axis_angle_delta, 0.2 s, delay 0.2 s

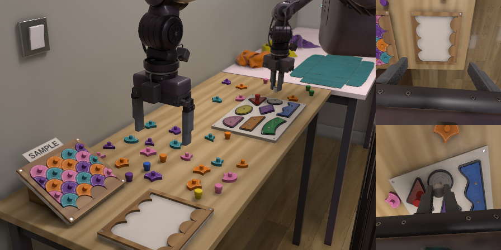R 234 -438 72, 0 0 -100, -86 51 0, 18. L 464 409 235, 0 0 -100, -93 36 0, 110. Base. Camera 251 1197 609, 18 -90 -40, -98 -20 1

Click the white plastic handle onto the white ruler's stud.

right position: -0.1 0.8 -0.3; rotation: 0.80 -0.47 0.37 0.2; gripper: 0.0
left position: 0.0 0.0 0.0; rotation: -0.60 -0.77 -0.22 0.1
base: 0.0 0.0 0.0
